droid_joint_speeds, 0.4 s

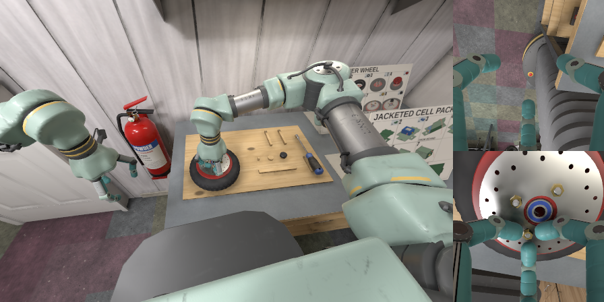R joints 95 20 -104 108 -117 92 -12, 439 -44 76, 0 0 -100, -30 -95 0, 16, tips 0 -16 133, 14 9 133, -14 8 132. L joints 99 54 -94 127 -119 108 -19, 393 241 148, 0 0 -100, 54 -84 0, 70, tips 0 43 147, 37 -21 147, -37 -21 147. Torso joints 390. Base. Head -13 49. Camera 102 -16 561, 63 -14 -76, -22 -98 0

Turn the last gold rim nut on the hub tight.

[0.16, -0.05, -0.22, 0.00, 0.20, -0.27, -1.99, 0.89, 0.000, 0.000, 0.000, 0.000, 0.000, 0.000, 0.000, 0.000, 0.000, 0.00, 0.00, 0.00, 0.00, 0.00, 0.00, 0.00, 0.51, 0.000, 0.000, 0.000, 0.000, 0.000, 0.000, 0.000, 0.000, 0.000, 0.000, 0.000, 0.000, 0.000, 0.00, 0.00]
